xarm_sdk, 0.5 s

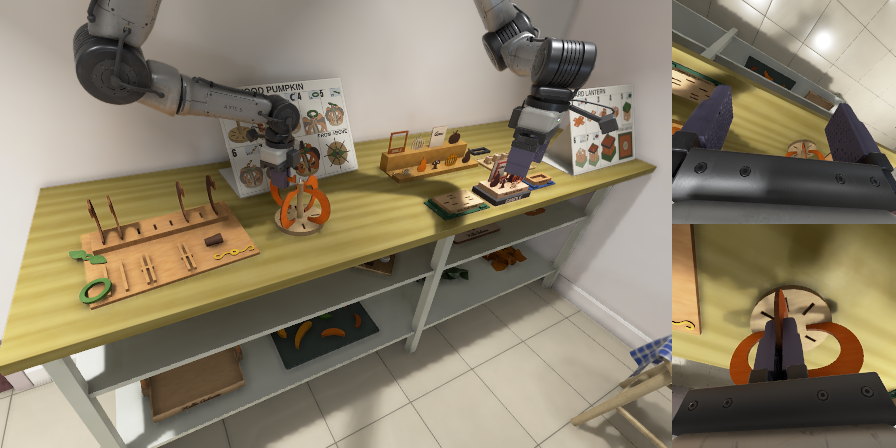R -47 -84 103, 0 0 -100, -35 94 0, 4. L 413 164 280, 5 -4 -100, 12 -99 4, 94. Base. Camera 612 -541 555, -57 58 -59, 67 74 7
right.set_servo_cartesian([-47.1, -84.2, 103.5, -179.9, 0.1, -159.6])
right.set_gripper_position(32)
left.set_servo_cartesian([413.3, 164.4, 279.8, 177.6, -2.5, 6.8])
left.set_gripper_position(850)
base.move(0.0, 0.0, 0.0)

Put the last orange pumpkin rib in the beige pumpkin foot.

right.set_servo_cartesian([-45.7, -84.1, 99.7, -180.0, 0.1, -159.6])
right.set_gripper_position(0)
left.set_servo_cartesian([413.4, 164.4, 279.8, 177.6, -2.5, 6.8])
